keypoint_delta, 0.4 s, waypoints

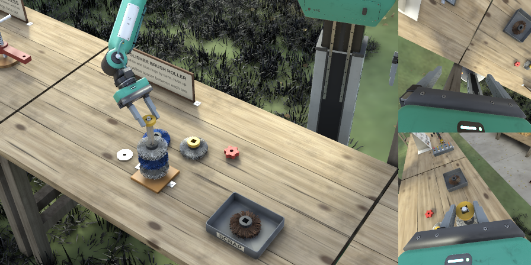R -193 1258 1417, 51 61 -61, -77 1 -63, 42. L 543 1032 1280, 0 100 0, -95 0 32, 110. Camera 1518, -2 68 73, 100 3 0

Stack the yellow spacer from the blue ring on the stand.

R500554500493500493508500506 L500500500501500500501500500
